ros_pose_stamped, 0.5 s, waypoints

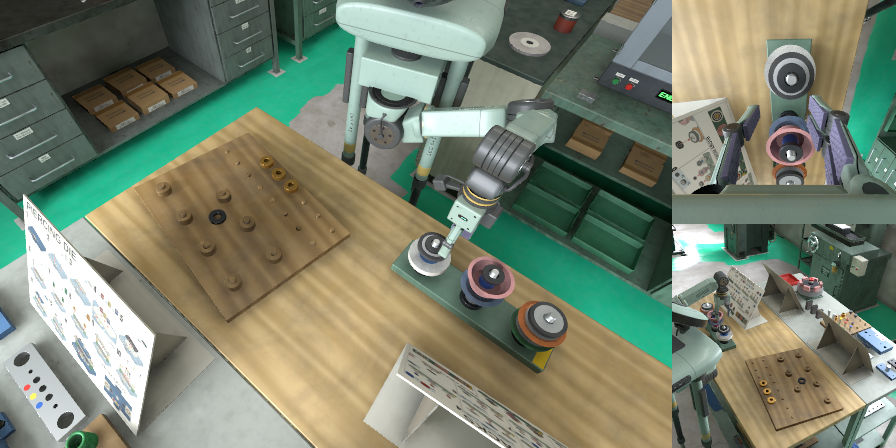R 581 247 202, 1 1 -100, -94 33 0, 62. Base. Camera 1059 138 835, -54 -17 -82, -37 93 5
pose: {position: {x: 0.5811, y: 0.2467, z: 0.2020}, orientation: {x: -0.579, y: 0.815, z: 0.002, w: 0.005}}
gripper: {position: 0.0616}
base: {forward: 0.0000, left: 0.0000, turn_left: 0.000}

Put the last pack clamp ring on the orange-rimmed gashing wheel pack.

pose: {position: {x: 0.5666, y: 0.0493, z: 0.1843}, orientation: {x: -0.557, y: 0.830, z: 0.000, w: 0.000}}
base: {forward: -0.0001, left: 0.0000, turn_left: 0.000}
